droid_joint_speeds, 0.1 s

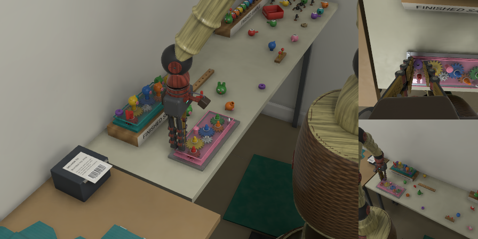R joints -11 14 37 97 2 32 18, 545 120 56, -1 -1 -100, -16 -99 1, 23. Torso joints 208. Base. Camera 247 1080 931, 23 -75 -62, -96 -28 -2

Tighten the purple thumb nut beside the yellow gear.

[0.00, -0.01, 0.00, 0.00, 0.01, -0.01, 1.91, 0.90, 0.000, 0.000, 0.000, 0.00]
